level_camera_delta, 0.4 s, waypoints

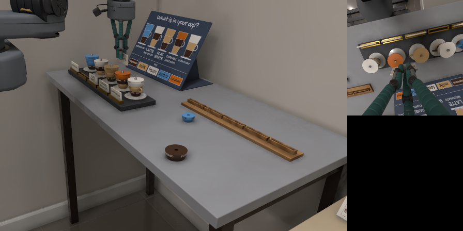R -184 301 1257, -2 100 3, -91 -3 41, 10. Base. Camera 444, 2 39 92, 100 -5 0

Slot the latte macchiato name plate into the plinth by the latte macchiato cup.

R366519566502500502490
